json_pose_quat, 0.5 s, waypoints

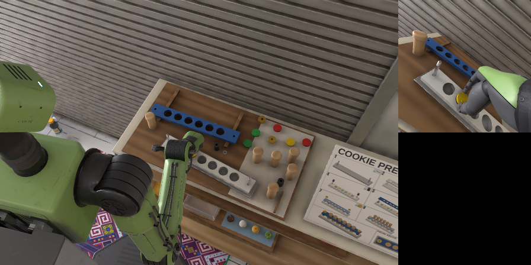R 410 -196 52, 0 0 -100, 99 -15 0, 16, tips 15 26 124, 15 69 126, 6 45 67, -10 42 59. Base. Camera -185 -423 1210, 50 16 -85, 24 -97 -4
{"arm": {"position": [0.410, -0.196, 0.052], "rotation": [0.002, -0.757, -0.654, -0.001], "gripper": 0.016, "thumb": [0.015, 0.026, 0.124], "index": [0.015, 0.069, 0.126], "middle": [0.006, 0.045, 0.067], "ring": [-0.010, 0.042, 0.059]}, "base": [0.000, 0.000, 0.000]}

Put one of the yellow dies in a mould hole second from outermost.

{"arm": {"position": [0.410, -0.196, 0.051], "gripper": 0.024, "thumb": [0.015, 0.019, 0.124], "index": [0.015, 0.075, 0.126], "middle": [0.006, 0.044, 0.069], "ring": [-0.010, 0.042, 0.061]}}
